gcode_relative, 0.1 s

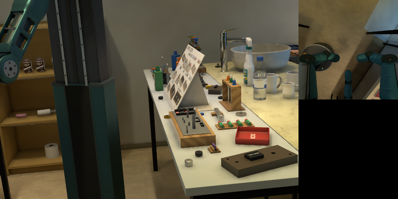R 570 3 984, 16 0 -99, 38 -92 6, 47, tips 0 -32 136, 27 16 137, -27 16 137. Base. Camera 1228 816 1373, -90 -36 -26, -35 93 -7

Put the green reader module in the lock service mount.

G91 G1 X0.0 Y0.0 Z0.0 A0.0 B0.0 C0.0 S47.0
M100 (base) 0.0 0.0 -1.4
